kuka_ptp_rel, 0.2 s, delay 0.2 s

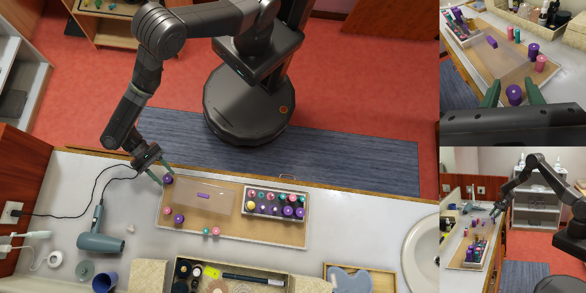R joints -3 68 58 63 71 59, 652 180 80, -3 85 -53, 100 3 0, 44. Torso joints 404. Camera 621 437 1073, -18 -21 -96, -74 67 0

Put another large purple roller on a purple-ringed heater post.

PTP_REL {A1 0.07, A2 1.30, A3 -0.40, A4 0.25, A5 -0.36, A6 -0.88}
